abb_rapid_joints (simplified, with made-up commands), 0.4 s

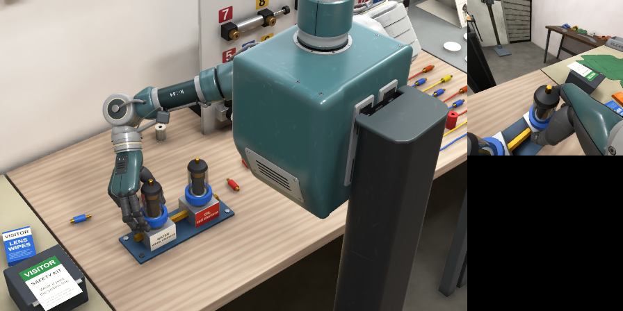R joints 54 11 -80 53 -77 84 109, 425 41 77, -41 -19 -89, -42 91 0, 71, tips 15 4 125, 23 90 126, 7 90 126, -10 40 66, -22 39 59. Torso joints 858. Base. Camera -480 708 1136, 55 -55 -63, -71 -71 1
MoveAbsJ [53.5,10.6,-80.3,53.2,-77.3,84.0,109.3], v10, fine, tool0;
g_MoveTo 71.2;
Set_thumb [15.3,3.7,124.8];
Set_index [23.4,89.8,125.5];
Set_middle [6.5,89.9,125.8];
Set_ring [-10.0,40.2,65.7];
Set_little [-21.5,39.2,59.4];
Set_torso [858.2];
Set_base [0.0,0.0,0.0];

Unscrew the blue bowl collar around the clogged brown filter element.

MoveAbsJ [47.3,23.7,-75.7,71.2,-78.8,64.1,133.5], v200, fine, tool0;
g_MoveTo 71.1;
Set_thumb [15.4,3.9,124.8];
Set_index [23.4,90.0,125.5];
Set_middle [6.5,90.1,125.8];
Set_ring [-10.0,40.2,65.3];
Set_little [-21.3,39.2,59.4];
Set_base [-0.1,0.0,0.0];
